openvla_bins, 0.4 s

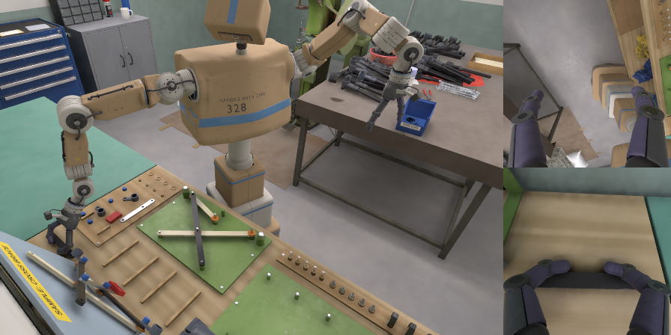R -680 279 1084, -44 90 2, -79 -39 47, 44, tips 0 -31 130, 0 30 131. L 442 -150 1045, -3 79 61, -87 29 -41, 126, tips 0 75 146, 0 -74 147. Base. Camera 900, 3 -79 -61

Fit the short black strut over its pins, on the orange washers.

129 128 129 128 128 128 90 128 128 128 128 128 128 128 128 128 128 128 128 255 128 128 128 128 128 128 128 128 128
